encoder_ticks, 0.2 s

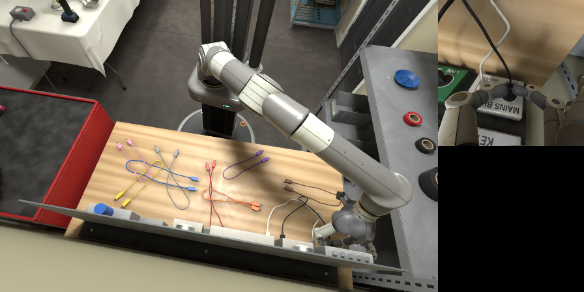R joints -34 62 48 51 -94 90 -55, 609 574 910, 43 -4 -90, -20 97 -14, 6, tips 0 -18 157, 30 126 155, 0 12 161, -30 126 155. Torso joints 645. Base. Camera 760 216 1666, -45 -11 -89, -30 95 3
1656,2750,2596,2628,980,3075,1427,6,0,-18,157,30,126,155,0,12,161,-30,126,155,645,0,0,2048

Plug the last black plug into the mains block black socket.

1647,2766,2589,2590,979,3076,1403,0,0,3,143,30,129,152,0,-23,133,-30,126,155,645,0,0,2048
